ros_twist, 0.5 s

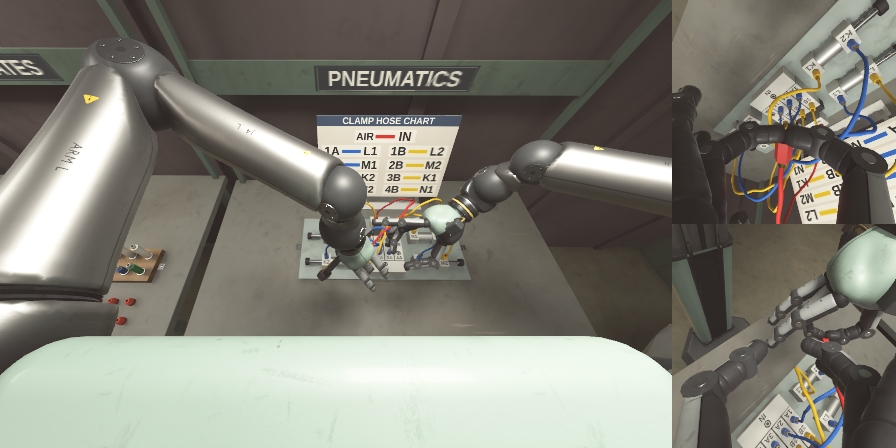R 338 -156 344, -43 71 -56, 63 68 38, 30, tips 0 -24 145, 23 102 129, 0 23 146, -23 38 147. L 363 -59 279, 19 -19 -96, 78 63 3, 0, tips 0 9 128, 23 -79 145, 0 -6 130, -23 -79 145. Base. Head 0 57. Camera 124 -4 817, 54 0 -84, 0 -100 0

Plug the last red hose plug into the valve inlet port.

right_twist: {linear: {x: 0.065, y: 0.097, z: -0.001}, angular: {x: 0.00, y: 0.00, z: 0.00}}
right_gripper: {position: 0.030}
right_thumb: {thumb_x: 0.000, thumb_y: 0.000, thumb_z: 0.000}
right_index: {index_x: 0.000, index_y: 0.000, index_z: 0.000}
right_middle: {middle_x: 0.000, middle_y: 0.000, middle_z: 0.000}
right_ring: {ring_x: 0.000, ring_y: 0.000, ring_z: 0.000}
left_twist: {linear: {x: -0.002, y: 0.001, z: -0.002}, angular: {x: -0.01, y: 0.00, z: 0.02}}
left_gripper: {position: 0.000}
left_thumb: {thumb_x: 0.000, thumb_y: 0.000, thumb_z: 0.000}
left_index: {index_x: 0.000, index_y: 0.003, index_z: 0.002}
left_middle: {middle_x: 0.000, middle_y: 0.000, middle_z: 0.000}
left_ring: {ring_x: 0.000, ring_y: 0.000, ring_z: 0.000}
cmd_vel: {linear: {x: 0.000, y: 0.000}, angular: {z: 0.000}}
head: {pan: 0.00, tilt: 0.00}
